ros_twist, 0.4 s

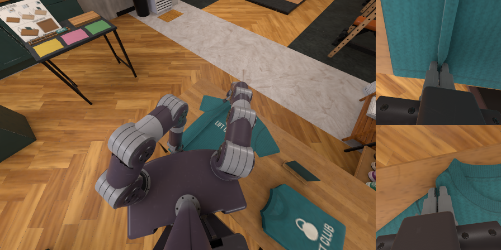R 564 -512 18, 16 -24 -96, -84 -55 0, 7. L 225 7 15, 0 0 -100, -84 -54 0, 6. Base. Camera 3 -15 862, 44 -9 -89, -21 -98 0

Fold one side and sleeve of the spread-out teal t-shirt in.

right_twist: {linear: {x: 0.017, y: 0.016, z: 0.048}, angular: {x: 0.06, y: -0.04, z: 0.00}}
right_gripper: {position: 0.007}
left_twist: {linear: {x: 0.027, y: 0.025, z: 0.059}, angular: {x: 0.03, y: -0.05, z: 0.00}}
left_gripper: {position: 0.001}
cmd_vel: {linear: {x: 0.000, y: 0.000}, angular: {z: 0.000}}
